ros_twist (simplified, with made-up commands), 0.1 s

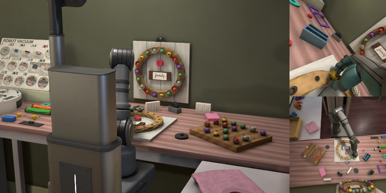R 502 218 832, 0 0 -100, 95 31 0, 26, tips 12 19 105, 21 57 105, 5 58 105. Base. Camera -1166 -683 1381, 88 41 -25, 42 -91 0

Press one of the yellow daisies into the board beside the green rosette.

twist: {linear: {x: 0.007, y: -0.032, z: 0.083}, angular: {x: 0.00, y: 0.00, z: 0.00}}
gripper: {position: 0.027}
thumb: {thumb_x: 0.000, thumb_y: 0.000, thumb_z: 0.000}
index: {index_x: 0.000, index_y: 0.000, index_z: 0.000}
middle: {middle_x: 0.000, middle_y: 0.000, middle_z: 0.000}
cmd_vel: {linear: {x: 0.000, y: 0.000}, angular: {z: 0.00}}
